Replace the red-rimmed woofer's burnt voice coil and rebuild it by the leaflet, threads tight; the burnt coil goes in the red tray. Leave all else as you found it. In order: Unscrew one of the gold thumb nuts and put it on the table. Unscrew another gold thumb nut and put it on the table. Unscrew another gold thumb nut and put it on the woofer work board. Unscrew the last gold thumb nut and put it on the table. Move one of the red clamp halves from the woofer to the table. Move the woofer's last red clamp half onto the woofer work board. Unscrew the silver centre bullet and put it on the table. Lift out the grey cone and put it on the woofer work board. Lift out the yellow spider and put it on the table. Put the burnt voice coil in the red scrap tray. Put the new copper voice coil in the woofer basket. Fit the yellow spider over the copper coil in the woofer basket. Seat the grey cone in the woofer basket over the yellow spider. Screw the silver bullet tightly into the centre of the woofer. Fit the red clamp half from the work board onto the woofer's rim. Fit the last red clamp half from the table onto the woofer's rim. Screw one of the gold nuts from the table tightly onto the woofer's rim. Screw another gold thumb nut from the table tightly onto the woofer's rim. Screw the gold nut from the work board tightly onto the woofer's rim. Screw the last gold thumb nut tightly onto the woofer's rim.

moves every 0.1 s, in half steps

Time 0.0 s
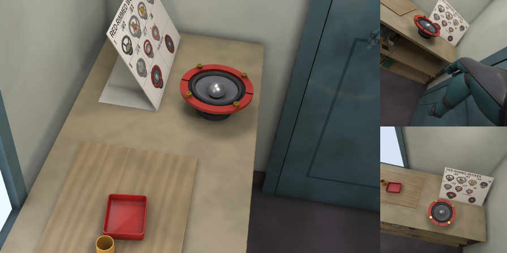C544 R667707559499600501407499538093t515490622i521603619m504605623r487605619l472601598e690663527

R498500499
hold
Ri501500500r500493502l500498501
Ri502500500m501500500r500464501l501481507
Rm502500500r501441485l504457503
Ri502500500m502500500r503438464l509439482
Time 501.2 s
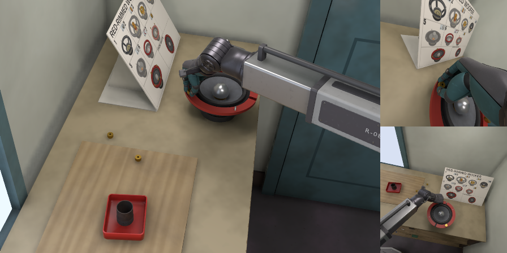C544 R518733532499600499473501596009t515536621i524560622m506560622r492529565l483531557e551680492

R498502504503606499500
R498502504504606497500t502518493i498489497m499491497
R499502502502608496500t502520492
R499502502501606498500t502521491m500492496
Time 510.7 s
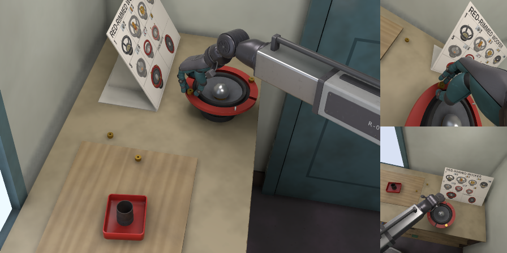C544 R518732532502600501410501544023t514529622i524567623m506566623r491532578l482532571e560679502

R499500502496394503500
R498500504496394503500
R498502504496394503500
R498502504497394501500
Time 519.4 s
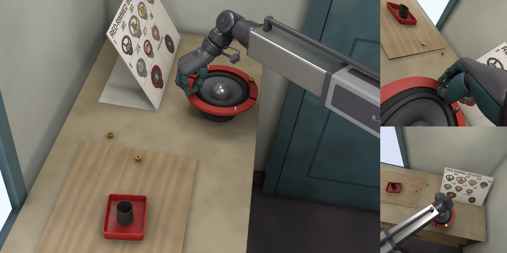C544 R518733533501600499402501481008t515536621i524559622m505559622r492530571l484530561e560680522

R498498499502606501500t503520492r500499496
R498498499503606499500i498491497m500491496r500499496
R498498499504606500500r500500496l500500498
R498498499504606500500t502517493m500492496r500500496
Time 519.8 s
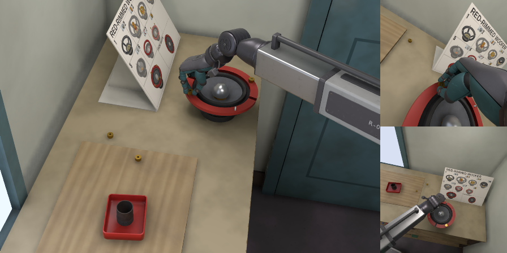C544 R518733532501600499418501557008t515536621i523560622m505559622r492529567l483531558e560680502

R497498501504606500500t502518492
R497498501503606499500t502519492i499489497m500491496r500500497
R497498501503606499500
R496498503504606497500
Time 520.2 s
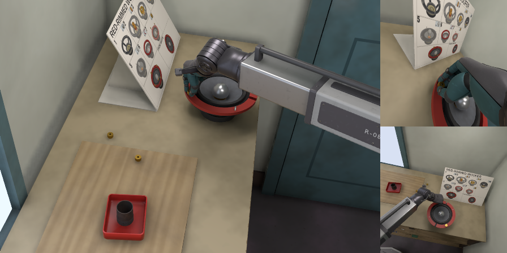C544 R518733532499600498473502596007t515537621i524560622m505559622r492529564l483531556e547680490

R496498503504606497500
R498498504504608497500
R498500504502606496500
R498500504501606498500
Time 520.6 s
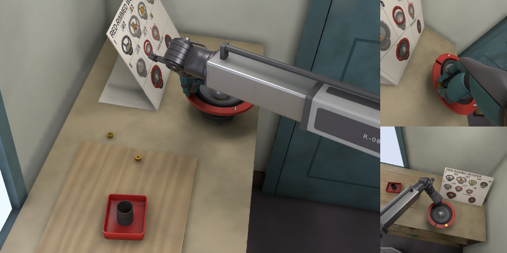C544 R518733532499600500550501587007t514536621i524559622m505559622r492529564l483531556e526680493

R499500502499606497500i498492498
R499500502499600497500t502514494i498494498m500493497
R499498502499562497500t501505498i499498499m500498499r500500499
R499498502499522497500t500499500i500499500m500501500r500500501
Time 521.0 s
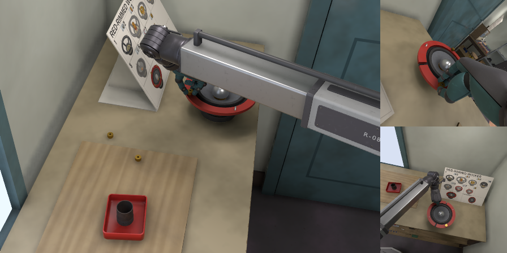C544 R518733532499600501596500529008t514536621i524559622m505559622r492529564l483531556e513681505

Ri501500500r499500500
Rt500499500i500501500m500501500r500500499
Ri500501500r500500499
Rt500497500i500503500m500503500
Rt500494500i500507500m500505500r500500503l500500503
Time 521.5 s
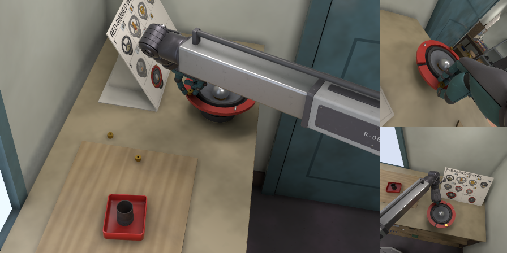C544 R518733532500600500596500527014t514533622i525562623m505562623r492529565l483531556e512681506

Rt501495500i499508500m501505500r500499505l500500508
Ri499504500r499502509l500500507
Rl500501509
Ri500498499r500501504
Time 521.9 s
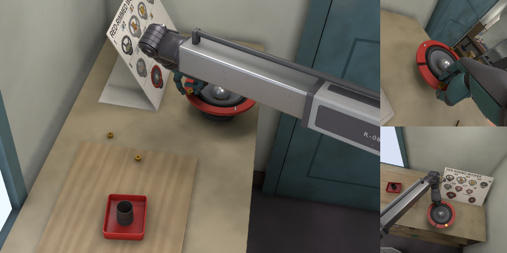C544 R518733532500600500596500527023t515529622i524567623m506566623r492530573l482531564e512681506

R502500501500494500500r500501503l500501505
R502500501500456500500r500501503l500502504
R500500500500416500500l500501502
R501498498498398499500i500501500r500501502l500501502
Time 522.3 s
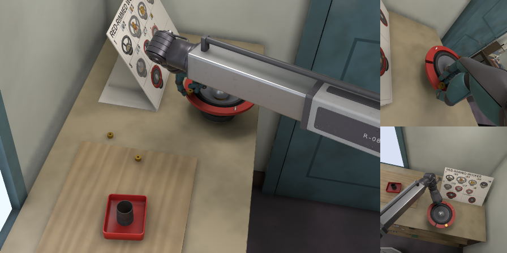C544 R518733532500600500582500557022t515529622i524566623m506567623r492531577l482532569e517681499

R501498498500396500500l500500502
R501498498499394502500
R503498499499392502500
R502498501501396503500
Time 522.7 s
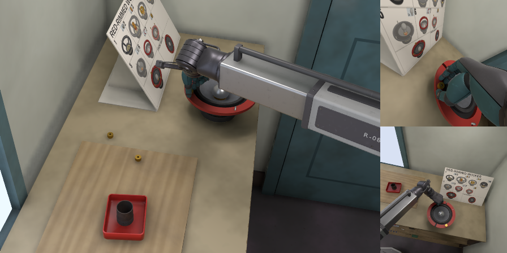C544 R518733532501600499518501598023t515529622i524567623m506567623r492532578l482532570e536680490

R502500501501394503500
R502500501499394502500
R502498501499394502500
R502498501499394502500
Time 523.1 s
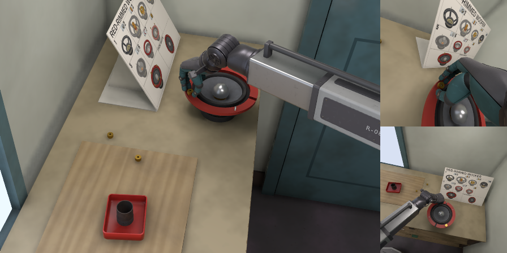C544 R518732532502600500434501576023t515529622i524567623m506567623r492532578l482532570e555679495

R501500503498394504500
R499500502498392504500
R499500502496392503500
R498500504496392503500
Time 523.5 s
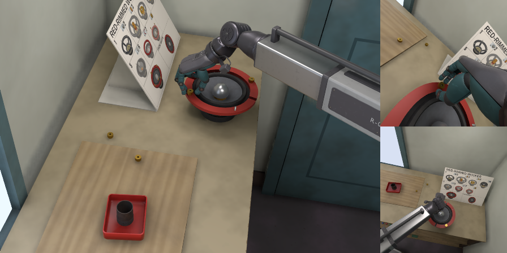C544 R518732532501600501400501506023t515529622i524567623m506567623r492532578l482532570e562679512

R498502504496394503500
R498502504497394501500
R499502502496394500500
R499500502496394500500
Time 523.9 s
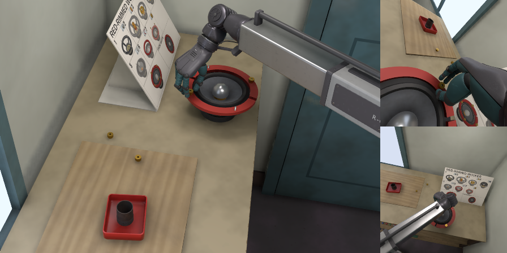C544 R518733533500600501420501440023t515529622i524567623m506567623r492532578l482532570e553680532

R498500504496402498500
R498500504496438498500
R497500501496478498500
R498498499498496499500
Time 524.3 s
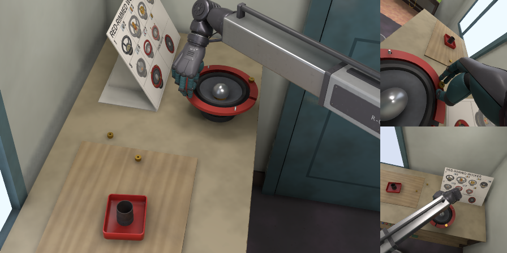C544 R518733533500600500456500410023t515529622i524567623m506567623r492532578l482532570e543680540

hold
R500500500
hold
hold
R500500500
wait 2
R500500500t500503500i500499500m500497500
Rt500504500i500495500m500496500
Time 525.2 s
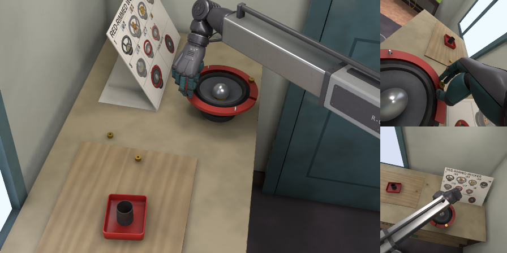C544 R518733533500600500456500410023t515529622i524567623m506567623r492532578l482532570e543681540

Ri500492499m500496500
Rt500504500i500497500m500495500
Ri500497500
Rt500503500
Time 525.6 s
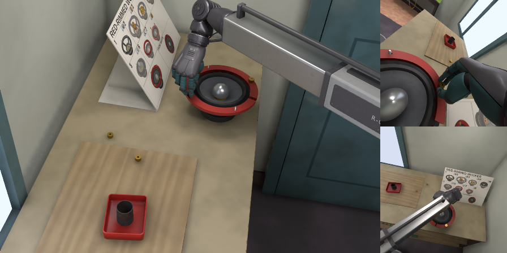C544 R518733533500600500456500410013t515534622i524562623m506561623r492532578l482532570e543681540

Rt500499500m500501500
Rt501503499i499501500m500497499r500500499
Rt501509496i499498499m500494497r500499496l501500497
Rt502515494i499495498m500491496l502499496
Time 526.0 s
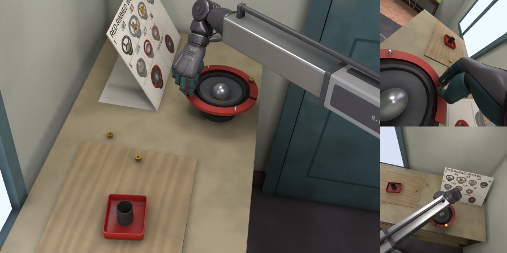C544 R518733533500600500456500410011t515534621i523561623m506560623r492532578l482532570e543681540

R500500500500524500500i499494499r500499496
R501500498500566500500i499494499r500499496l502499496
R501498498502594501500t501514495i499493499m499492497r500499496l501499496
R501498498502604501500t502516494i499493498m499491497r500499496
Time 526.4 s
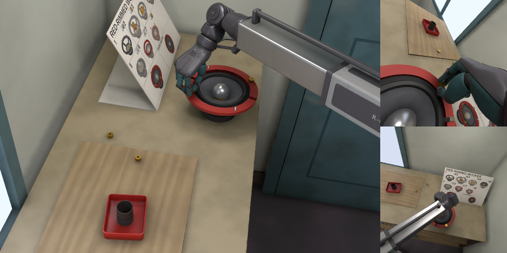C544 R518733533501600500417500444009t515536621i524559622m506559622r492530573l483530564e552680534

R501498498502606501500t502519493i498492498m499490496r500499496l501499496
R501498498502606501500t502519492r500499496
R499500497503606499500t502520492i498490497m500488495r500499496l501500497
R498500499503606499500t502519492r500499496
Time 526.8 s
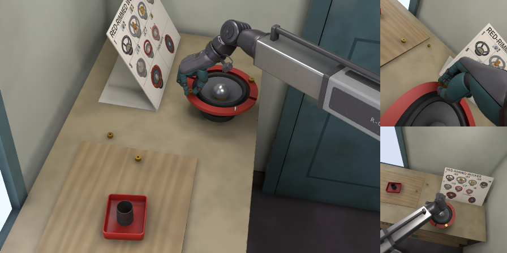C544 R519733532501600499402501520008t515536621i523559622m506559623r492529569l484530560e562680514

R500498500504606502500
R500500500504606500500t502517494i499492498m499490496r500500496l500501499
R498500499503606499500t502516494l500501499
R498498499503606499500t501515494i498492498l500501499
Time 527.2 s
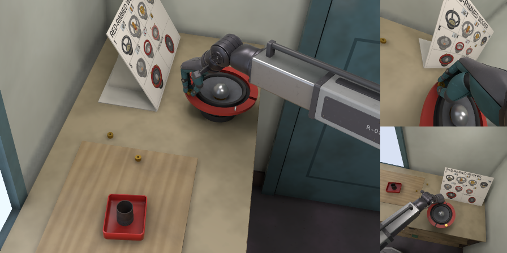C544 R518733532500600498446502584008t515537621i524559622m505559623r492529566l483530558e557680496

R499500502503606499500t501512496i498495499m500492497r499500497l500501499
R499500502505606498500t500508497i499497499m501494497
R499498502504606497500t500506498i499498500m501496499
R499500502502606496500t499505498i500499500m500497499r500501499l501500502
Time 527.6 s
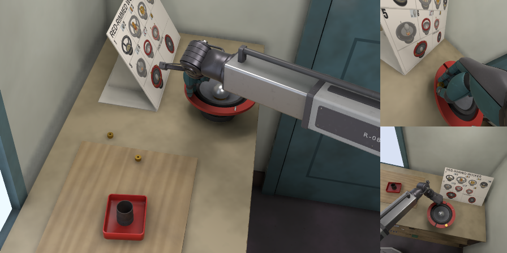C544 R518733532499600499522501598009t515535622i524560622m507559623r492529564l483531556e539680489

R499500502502604496500t499505498r500501500l501500503
R499500502501606498500r500501501l501500504
R499502502501608498500r500500501l501500504
R499502502499606497500t500508497i499498499m500496498l501500503
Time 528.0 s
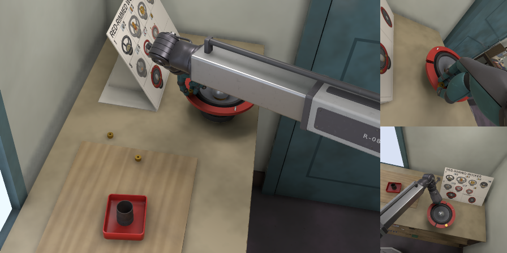C544 R518733532499600501579501561010t515534622i524560622m506559623r492530567l483531559e519681497

R499500502499582497500t500504499i500499500m500498499l500500501
R499500502497538496500t500499500i501500500m500500501l500500499
R499500502496510498500i500501500m500501500
Rt501499500l500500499
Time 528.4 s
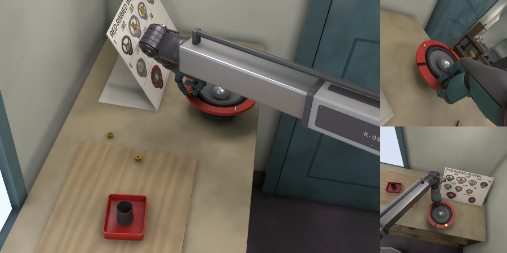C544 R518733532500600500596500527012t514533622i524561623m506561624r492529567l483531558e512681506

R500500500500500500500t501499500i499502500m500501499
Rt500498500m500501500
Rt500495500i500506501m500505500l500500501
Ri500505500m500506500r500500503l500500506
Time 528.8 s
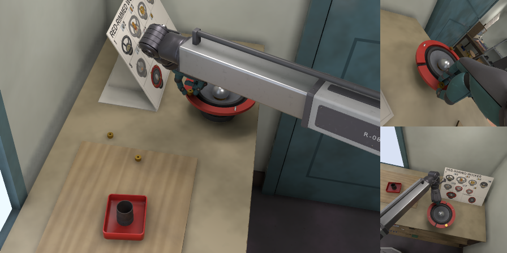C544 R518733532500600500596500527019t514530622i524565623m506563623r492529566l482531558e512681506

Rt500497500l500501506
Rr500499506l500501509
Rr499500505
Rr499500505l500501504
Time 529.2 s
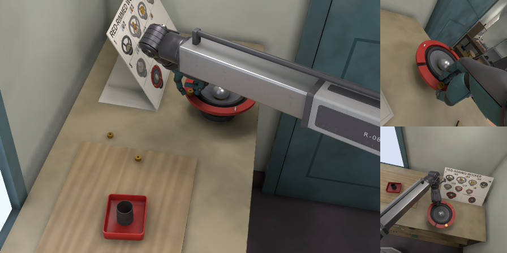C544 R518733532500600500596500527024t514528622i524567623m506567623r492529573l482531566e512681506

R500500500500476500500l500501502
R500500500500434500500r500501502l500501502
R503498499499406502500
R503498499500396500500r500501501
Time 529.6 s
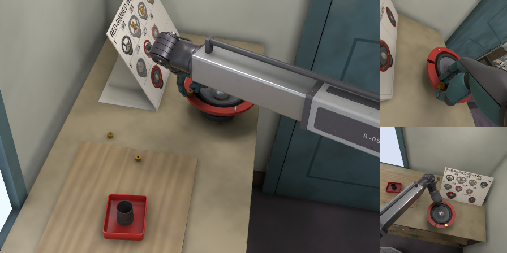C544 R518733532500600499570501571024t514528622i524567623m506567623r492530577l481532569e520680497

R502498501500394500500r500501501l501500502
R500498500500392500500r500501501
R501498498499394502500
R503500499499392502500
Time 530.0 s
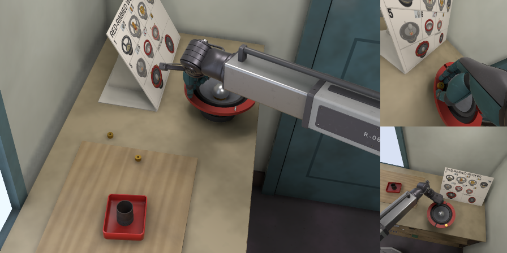C544 R518733532501600499498501600024t514528622i524567623m506567623r492531578l482532570e539680490

R503500499499394502500
R502498501499394502500
R501498503498394504500
R501498503498394504500
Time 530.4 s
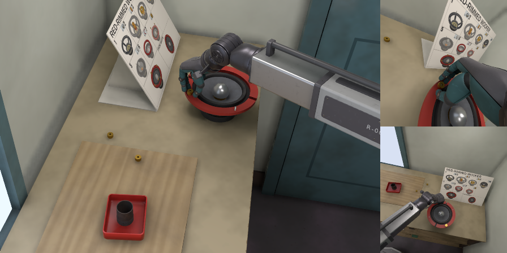C544 R518732532502600499427502568024t514528622i524567623m506567623r492531578l482532570e557679497

R501500503498394504500
R501500503498394504500
R500500504498392504500
R498500504496394503500
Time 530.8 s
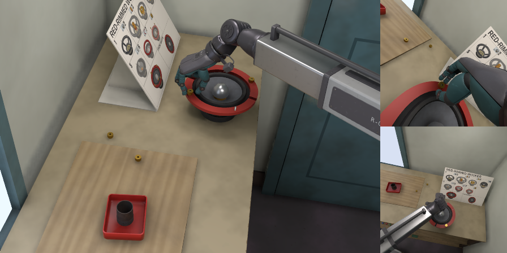C544 R519732532501600501400501496024t514528622i524567623m506567623r492531578l482532570e562679514

R498502504495394502500
R498502504496394500500
R498502504496394500500
R499500502496392500500
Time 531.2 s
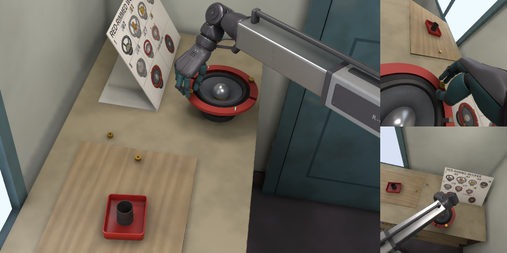C544 R518733533500600501433501426024t514528622i524567623m506567623r492531578l482532570e552680534

R499500502498418499500
R497500501498460499500
hold
R500498500498498499500
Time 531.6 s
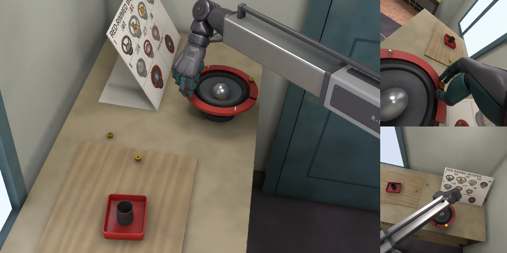C544 R518733533500600500456500410024t514528622i524567623m506567623r492531578l482532570e543681539

hold
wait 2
Rt501502500m500497500
Rt501505500i500496500m500494500
hold
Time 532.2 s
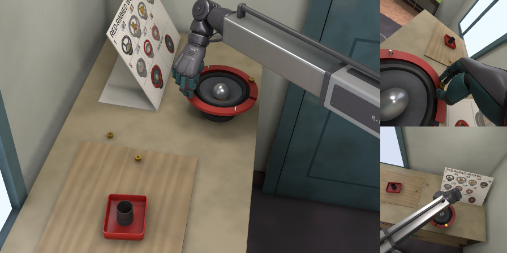C544 R518733533500600500456500410021t515530622i524566623m506565623r492531578l482532570e543681540

Rt500504500i500496500m500494500
Rt500504500i500496499
Ri500496499m500499499
Rt500503499i500499500m500496498
Rt501508497i499498500m500493497r500499496l501500497
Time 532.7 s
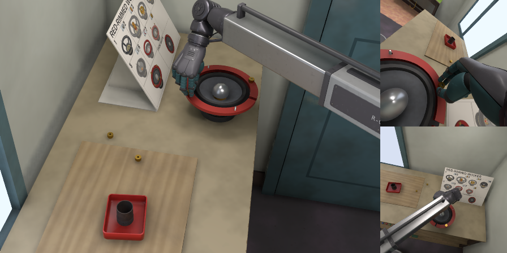C544 R518733533500600500456500410012t515534622i524561622m506561624r492531578l482532570e543680540

R499502502500508500500t501513494i499495499m500491496l502499496
R498500499500544500500t501509496i499497499m500493497r500499496
R498500499500584500500t501510496i499496499m499492497r500499496l502499496
R501500498502602501500t501513495i499495499m499492497r500499496l501499496
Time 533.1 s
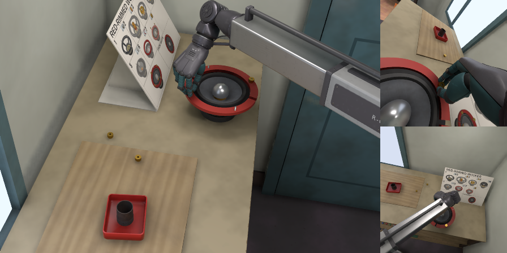C544 R518733533501600499430500429010t516535621i523560622m507560623r492530574l483531566e550681535

R501498498502606501500t501515494i499494498m499491496r500499496l501499496
R501498498502606501500t501517493i499493498m500490496r500499496l501499496
R498500499503606499500t501519492i499492498m500489495r500499496
R498498499503604499500r500499496l500500498
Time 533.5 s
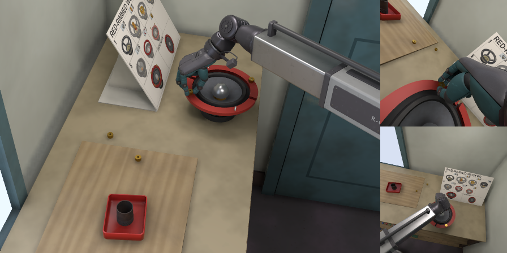C544 R518733533501600499400501501009t516536621i523560622m507559623r492529570l484530560e562680517

R499498497504604500500m499489495r500499496l500501498
R500500500504608500500t502518492i498493498r500500496
R500498500504606500500t502516493i499495498m499490496l500501499
R498498499503606499500t501514494m499491496r500500497l500501499
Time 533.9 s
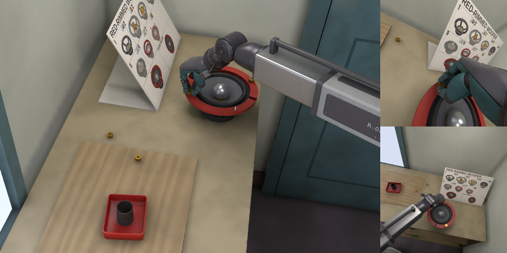C544 R518733532501600499423501564008t516536621i523560622m506559623r492528567l483530558e558680498

R497498501503608499500i499493498
R497498501504606500500t501516493i498492498m499489495r500500497
R499498502504604497500t501517493i498492498
R498498504502606496500t501518492i498491497m500488495
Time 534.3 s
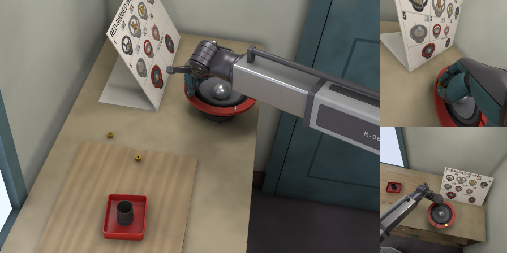C544 R518733532499600499502501600008t516536621i523560622m505559623r492528564l483531557e542680489

R498498504502606496500i498490497r499501498
R499500502502606496500
R499500502502606496500
R499500502501606498500
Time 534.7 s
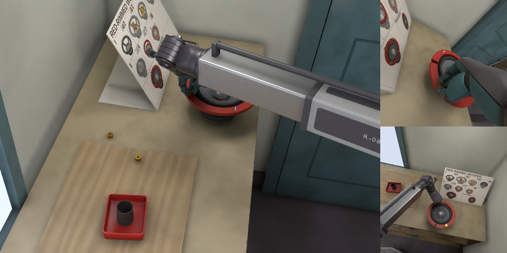C544 R518733532499600500566501575008t516536621i523559622m506558623r492529564l483531556e521681496

R499500502499600497500t500515494i499494498m500492496r500500499
R499498502497562496500t500505498i500498499m500497499
Rt500499500i500501500m500501500r500499500l501500500
R500500500498504499500r499500500l501500500
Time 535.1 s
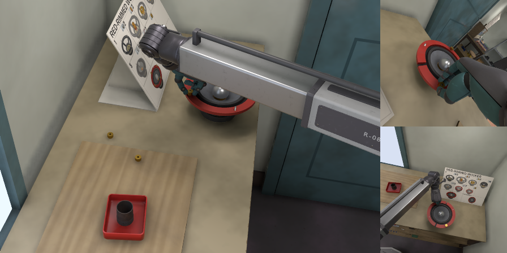C544 R518733532500600500596500527010t515535621i524560622m506560623r492529564l483531556e512681506

R500500500t501499500i500501500r500500499l500500501
Ri500501500m500501500r500501500l500500501
Rt500497500i500503500m500503500l500500501
Rt500496499i500504500m500504499l501500500
Rt500497500r500500499l500500499
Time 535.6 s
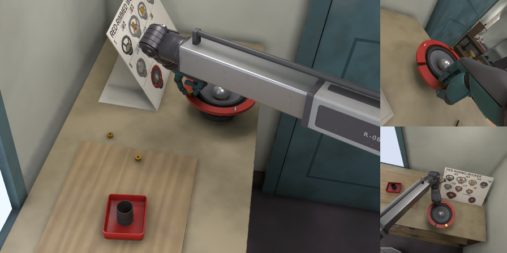C544 R518733532500600500596500527015t516532621i524563622m506562623r492529565l483531557e512681506

Rt500498500i500503500m500504500r500500503l500499504
R499500502500492500500i500502501r499501506l500500504
R500500500500456500500t499499501i500501501l500500507
R500498500500418500500l500501509
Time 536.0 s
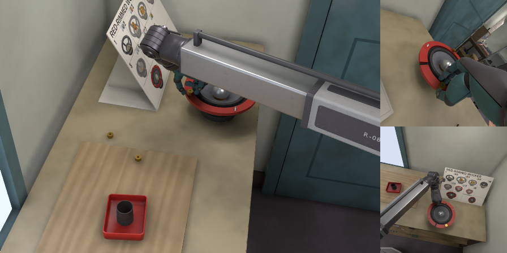C544 R518734532500600499591500541022t516529621i524567623m506566623r492530570l482531561e514681503

R503496499500398500500r500501503l500501508
R503498499500394500500r500501503l500501505
R503498499500394500500r500501503
R503498499499392502500r500501503l500501502
